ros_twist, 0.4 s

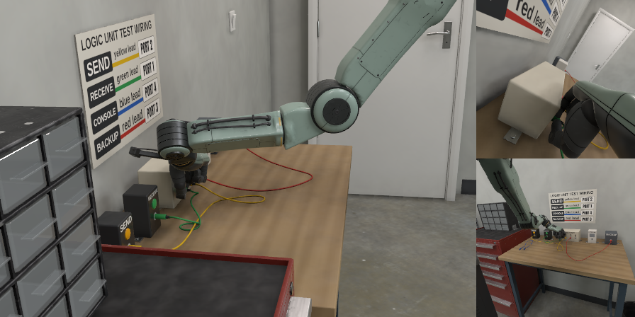R 644 227 893, 20 -14 -97, 32 -93 20, 0, tips 21 45 128, 25 67 131, 8 54 76, -14 52 67. Base. Camera -228 1215 1438, 55 -77 -33, -82 -57 -4

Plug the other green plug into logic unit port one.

twist: {linear: {x: -0.008, y: -0.004, z: -0.002}, angular: {x: 0.00, y: -0.01, z: 0.00}}
gripper: {position: 0.000}
thumb: {thumb_x: 0.000, thumb_y: 0.000, thumb_z: 0.000}
index: {index_x: 0.000, index_y: 0.000, index_z: 0.000}
middle: {middle_x: 0.000, middle_y: 0.000, middle_z: 0.000}
ring: {ring_x: 0.000, ring_y: 0.000, ring_z: 0.000}
cmd_vel: {linear: {x: 0.000, y: 0.000}, angular: {z: 0.000}}
